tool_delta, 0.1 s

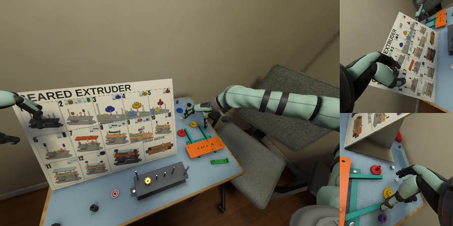R 168 423 383, 0 100 0, -91 0 42, 81, tips 13 -10 103, 20 89 104, 5 90 105. L -261 228 145, 0 100 1, -35 1 -94, 28, tips 13 -19 104, 20 -60 106, 5 -60 105. Base. Head -21 29. Camera 483, 8 71 70, 99 -11 0

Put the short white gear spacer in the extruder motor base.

R498506502500500497489t500511501i500486501m500489500 L500500500500500500501t500500500i500499500m500500500 B500500500
